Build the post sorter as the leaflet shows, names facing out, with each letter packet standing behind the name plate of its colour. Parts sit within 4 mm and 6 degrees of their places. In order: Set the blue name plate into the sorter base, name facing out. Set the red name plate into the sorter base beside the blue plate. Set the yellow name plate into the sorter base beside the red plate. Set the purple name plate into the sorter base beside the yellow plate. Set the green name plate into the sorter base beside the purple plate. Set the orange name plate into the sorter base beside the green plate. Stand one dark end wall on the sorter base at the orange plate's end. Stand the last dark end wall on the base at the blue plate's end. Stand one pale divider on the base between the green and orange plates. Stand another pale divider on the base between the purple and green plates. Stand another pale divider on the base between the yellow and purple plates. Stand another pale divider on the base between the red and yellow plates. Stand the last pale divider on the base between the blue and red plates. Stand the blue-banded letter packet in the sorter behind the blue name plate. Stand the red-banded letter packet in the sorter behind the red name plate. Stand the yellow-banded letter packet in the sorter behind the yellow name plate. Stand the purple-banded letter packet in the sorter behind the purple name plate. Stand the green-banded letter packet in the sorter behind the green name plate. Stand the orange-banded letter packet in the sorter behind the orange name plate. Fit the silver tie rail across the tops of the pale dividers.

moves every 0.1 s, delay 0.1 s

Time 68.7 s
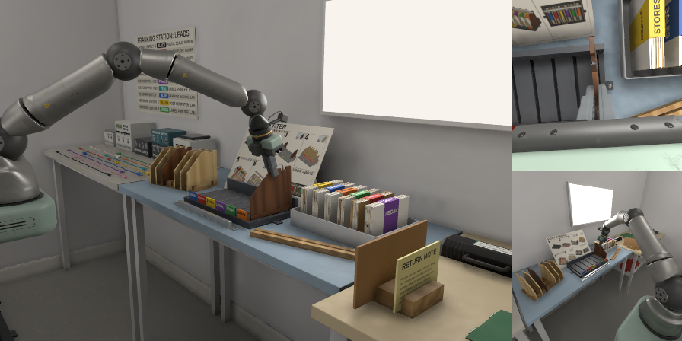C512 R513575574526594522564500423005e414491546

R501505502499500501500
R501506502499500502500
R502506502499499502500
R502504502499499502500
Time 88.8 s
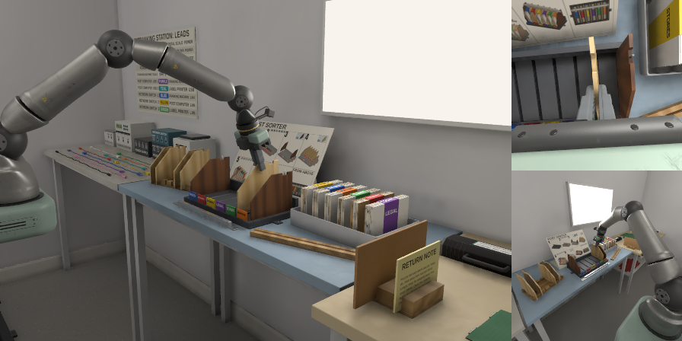C512 R504572584526594521563500423005e407483553

R502501502
R501502501
R500503501
R500504501
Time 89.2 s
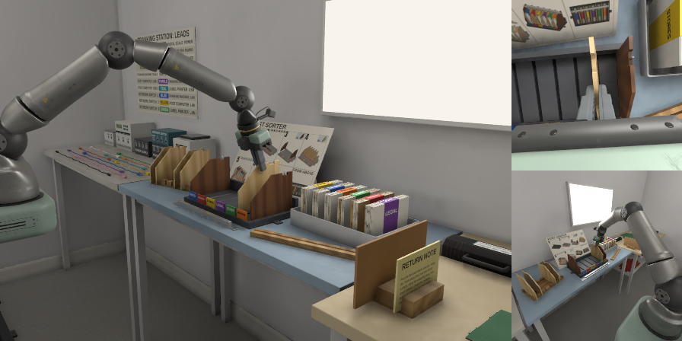C512 R505573585526594522563500423005e407484553

R500505500
R501506500
R501506500
R500505501
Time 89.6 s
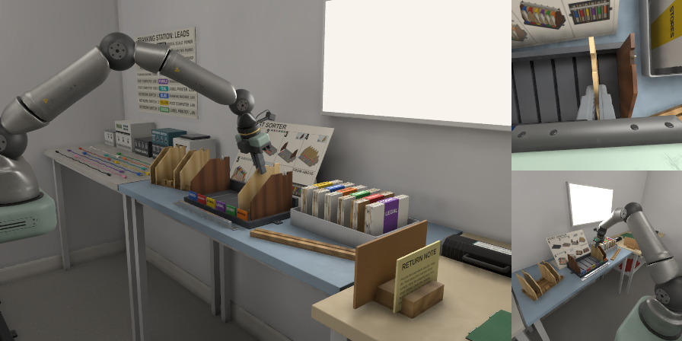C512 R505575584526594522563500423005e408484553

R501505501500499500500
R502505502499499501500
R502505502499500502500
R502505502499500502500
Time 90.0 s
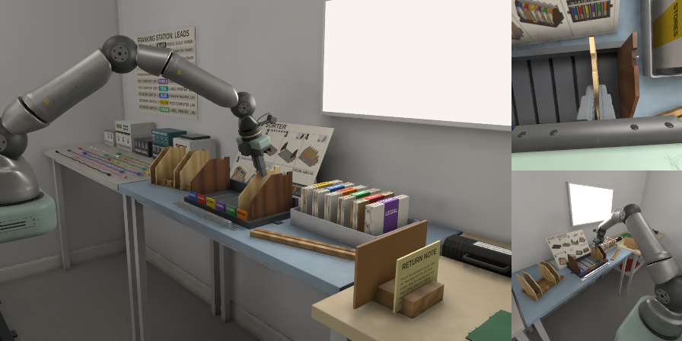C512 R505577585525595520563500423005e409486553

R501504502
hold
R500500501
hold
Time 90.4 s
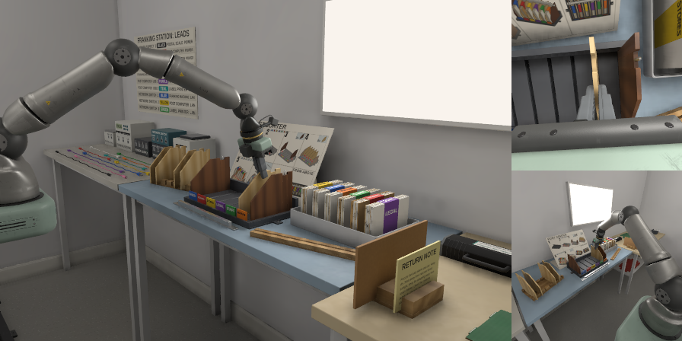C512 R506579585523595519563500422005e410488555

hold
R500501501500499500510
R500500501500499500508
R500500500
hold
